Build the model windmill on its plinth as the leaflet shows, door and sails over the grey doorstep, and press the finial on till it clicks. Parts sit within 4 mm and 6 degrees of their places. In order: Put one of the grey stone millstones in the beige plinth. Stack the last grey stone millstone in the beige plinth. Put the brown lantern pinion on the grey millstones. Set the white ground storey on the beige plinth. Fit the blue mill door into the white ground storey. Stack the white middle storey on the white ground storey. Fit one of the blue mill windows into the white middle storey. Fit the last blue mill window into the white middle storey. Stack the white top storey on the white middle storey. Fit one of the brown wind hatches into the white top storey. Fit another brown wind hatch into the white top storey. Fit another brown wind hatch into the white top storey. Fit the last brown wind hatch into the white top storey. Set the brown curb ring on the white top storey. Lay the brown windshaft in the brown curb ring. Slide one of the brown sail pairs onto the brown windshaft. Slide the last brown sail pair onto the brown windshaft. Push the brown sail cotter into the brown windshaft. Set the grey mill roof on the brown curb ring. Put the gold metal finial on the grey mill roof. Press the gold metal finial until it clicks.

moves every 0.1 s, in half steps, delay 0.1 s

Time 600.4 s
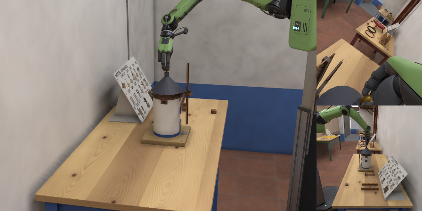C519 R508621726496600497477496403009t515533624i524557625m506557625r490543555e567529766

R502508500500508500500
R500506500502506500500
R500506498502506500500
R500504498
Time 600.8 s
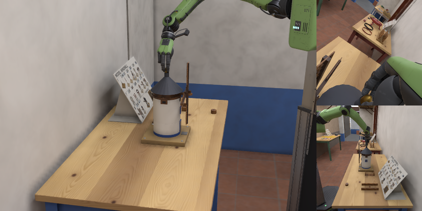C519 R508623726496600498472497404009t515533624i524557625m506557625r490543555e567529767

hold
hold
Rt500510497i499495498m500495498
Rt500503499i500498499m500498499
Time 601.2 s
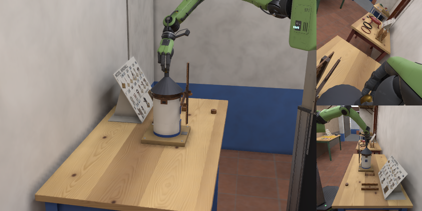C519 R508623726496600498471497404009t514533624i524557625m506557625r490543555e567529767

Rt500499500i500501500m500501500
Rt500498500i500502500m500502500
Rt500497500i500504500m500504500
Rt500496500i500504500m500504500
Rt500491500i500511500m500511500r500498505
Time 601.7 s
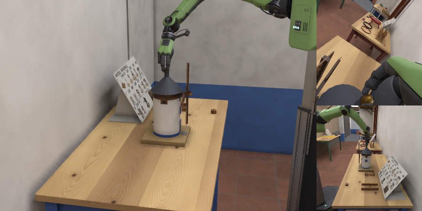C519 R508623726496600498471497404014t514530624i524559625m506560625r490543555e567529767

Rt501494500r500499506
Rt501497500r500500507
Rr500499506
hold
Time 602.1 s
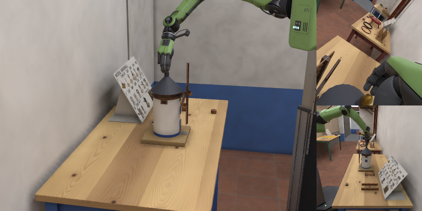C519 R509623726496600498471497404032t515523624i524570625m506570625r490542561e567529767

Rm501500500r500499503
hold
Rr500500501
hold
R498494500498500500500
R496486500496498498500
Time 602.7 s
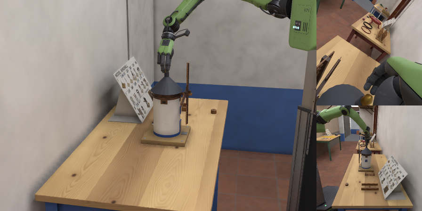C519 R509623726496600498471497404032t515523624i524570625m507570625r490540566e567529767

R496472500494494496500
R496462500494492494500
R498460500496490494500
R500464502496490496500
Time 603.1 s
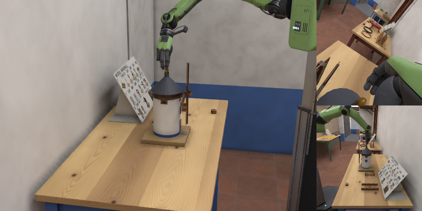C519 R508618726499600494474494404032t515523624i524570625m507570625r490540566e567528767

R500478502498494498500
hold
hold
R502498500500500500500
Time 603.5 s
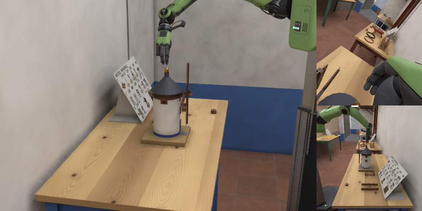C519 R508613726502600492479493403032t515523624i524570625m507570625r490540566e567527766

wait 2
R500500500i500501500
Rt515505501i501511501m500505501r500500501
Rt540525492i502533497m500526504r500499516
Rt550545477i502554486m499550499r497525548
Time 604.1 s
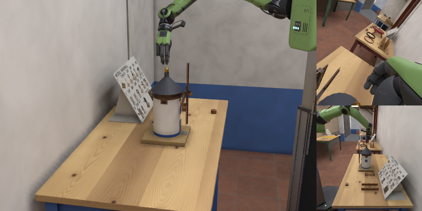C519 R508613726502600492479493403034t523525625i524577626m507573626r490540567e567527766

Rt536560461i502558474m498571479r493577547
Rt502561454i500536479m498556474r493598517
Rt489540469i500516487r496576488
Rt489517487i500506493m499505495
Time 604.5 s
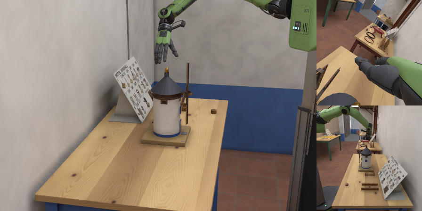C519 R508613726502600492479493403034t567594581i526637603m505648608r483622614e567527766

Rt498499502i497494506m499493506r500509492
Rt497486510i491463524m499457521r500482511
Rt489472513i491428528m500412505r504430513
Rt477461508i495421515m502407468r507405480
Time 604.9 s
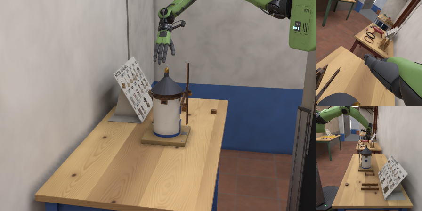C519 R508613726502600492479493403012t557595582i520620617m504624622r483629610e567527766

Rt468457496i499443501m503439449r506425454
Rt475468493r504469452
Rt487483495r501495477
Rt493494498i501495499m500499496r500500492
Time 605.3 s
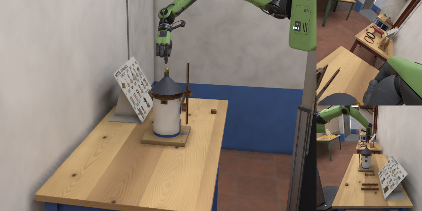C519 R508613726502600492479493403000t526548582i517552626m506544576r490540571e567527766

Rt498498499i500498499
R502510500i500498499e500508500
R502524500t499499499e500524500
R500536500i500502501e500536500
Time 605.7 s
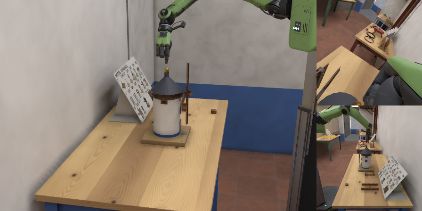C519 R508614726502600492479493403000t522544580i517546624m506543574r490540567e567528766

R498534498t499500500i500502501e500536498
R498522498e500522498
hold
Ri499504501
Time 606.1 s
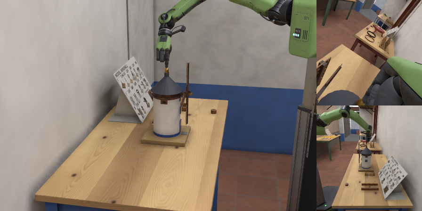C519 R508618726501600492479493403000t521544580i518545624m506543574r490540567e567534766

hold
hold
R500512504i499503501
R500504504i499504502e500494502
R500488504e500478502
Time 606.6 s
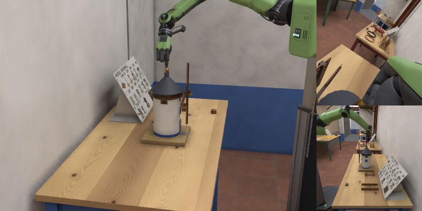C519 R508618725501600492479493403000t521544580i518546623m506543574r490540567e567534766

R500466504i499503501e500464502
R502450500e500454500
R504444498i500499500e500452500
R504448498e500454500
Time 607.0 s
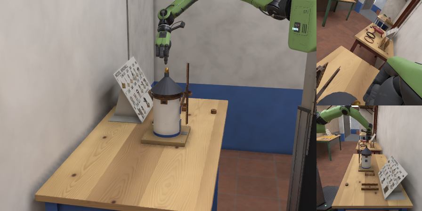C519 R507612726502600492479492403000t521544580i517549625m506543574r490540567e567527766

R502462500e500458500
R500480500e500472500
hold
hold
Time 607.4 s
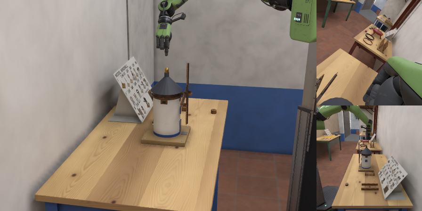C519 R508604726502600492479493403000t521544580i517548625m506543574r490540567e567518766

hold
hold
hold
Rt499500509i499510502m500500505r500500501
Rt498491530i499529505m499505524r500498515
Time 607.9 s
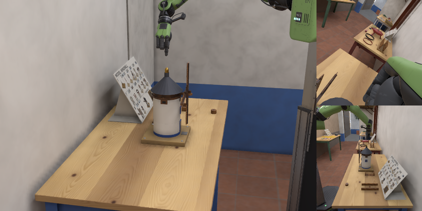C519 R508604726502600492479493403000t521544580i517548625m506543574r490540567e567518766

Rt495467542i500543502m498529544r499511540
Rt495450533i505546497m497551544r497550553
Rt497455515m498555526r498566538
Rt499472501i504519496m501537507r499554514
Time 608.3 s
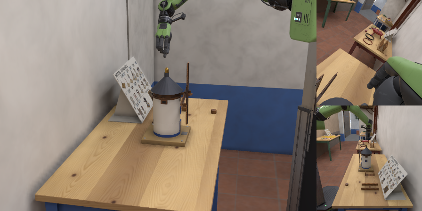C519 R508604726502600492479493403046t517517622i517587628m503568618r489551608e567518766

Rt499488498m501518500r500522499
Rr500508498
hold
Rt500499500
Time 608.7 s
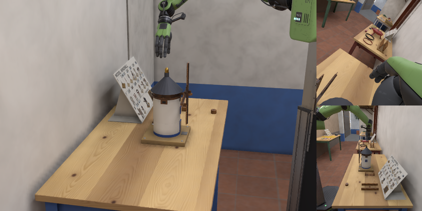C519 R508604726502600492479493403096t515489623i521605624m504606626r488604622e567518766

hold
hold
hold
hold
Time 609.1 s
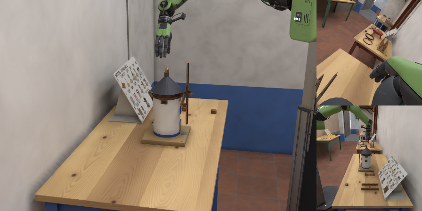C519 R508604726502600492479493403096t515487623i521606624m504606626r487606621e567518766

hold
hold
hold
hold
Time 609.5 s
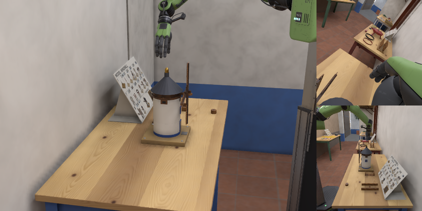C519 R508604726502600492479493403096t515488623i521606624m504606626r487606621e567518766

done
